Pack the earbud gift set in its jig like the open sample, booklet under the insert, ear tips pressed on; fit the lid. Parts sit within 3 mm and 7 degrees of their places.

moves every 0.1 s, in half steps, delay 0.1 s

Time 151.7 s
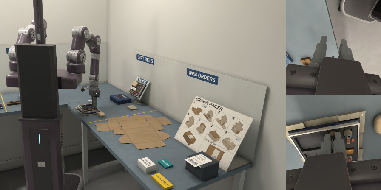C517 R412676732500600500553500415010e412549733 L311652741500600500514500401030e311524744

hold
R498506499
R500498500
R500496500
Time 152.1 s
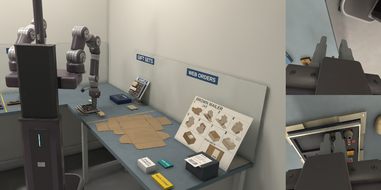C517 R412677732500600500553500415011e412550733 L311652741500600500514500401030e311524744

R498496499501500498510
R498496496501500498506
hold
hold
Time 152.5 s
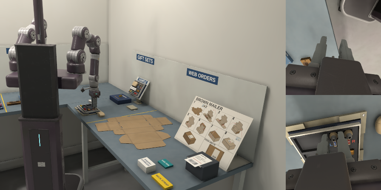C517 R412676732500600500553500415021e412549733 L311652741500600500514500401030e311524744

R500498500
hold
hold
hold
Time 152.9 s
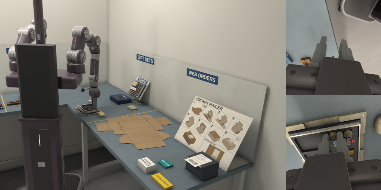C517 R412676732500600500553500415017e412549733 L311652741500600500514500401030e311524744

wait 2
R500488497
R498476499500498500500
R498474503500490500500
R495476509500480500500
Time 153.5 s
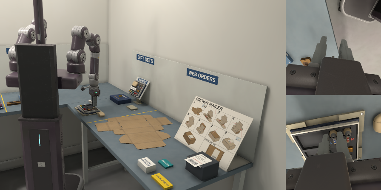C517 R412673733500600500554500416017e412547732 L311652741500600500514500401030e311524744

R492474527500462500500
R485470547500444500525e484472530 Le498500499
R480476561500432500500
R478484569500428500500
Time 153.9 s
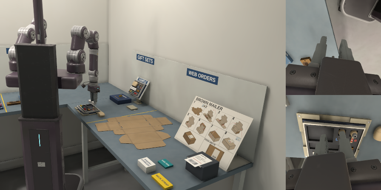C517 R410667740500600500578500438041e409541735 L311652741500600500514500401030e311524744

R478492572500426500500
R478498572500426500500
R478502572500426500500
R478506572500426500500
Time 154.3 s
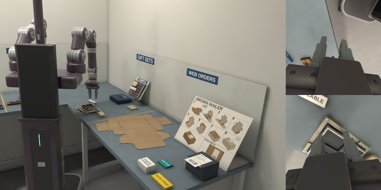C517 R405667756500600500599500489042e403540742 L311652741500600500514500401030e311524744

R478510572502426501500
R478512572502426501500
R481516566502430501500
R482518558500436500500
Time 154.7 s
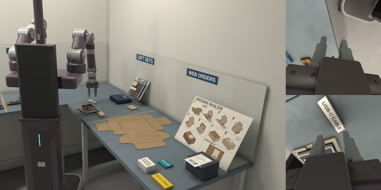C517 R401669773500600500590500543042e399545749 L311652741500600500514500401030e311524744

R488516541500454500500
R493510525503472500500
R495504509503486500500
hold
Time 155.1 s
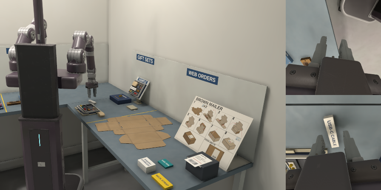C517 R398673781500600500573500568042e397551753 L311652741500600500514500401030e311524744

R500498497
hold
R500504497500500500487 Le497500490
R497524495
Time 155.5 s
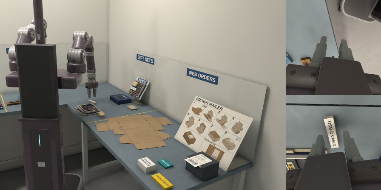C517 R398673781500600500572500569042e396551753 L311652741500600500514500401030e311524744

R495540491502502501500
R496536492
R498524496
R498514499
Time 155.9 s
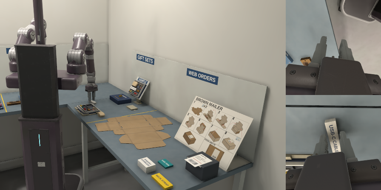C517 R398680780500600500573500568029e396557754 L311652741500600500514500401030e311524742

R500506500
R501502498
R500500497
hold
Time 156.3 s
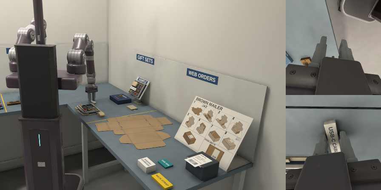C517 R398682780500600501573500568029e396559754 L311652741500600500514500401030e311524742

R498498499500500500489
hold
hold
R500498497
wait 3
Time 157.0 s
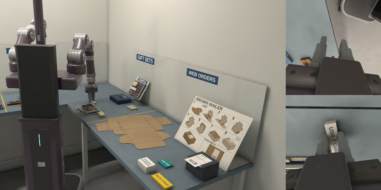C517 R398682780500600500573500568021e396559754 L311652741500600500514500401030e311524742

R500486497
R500474497
R499470494500502500500
R498470483499506502500
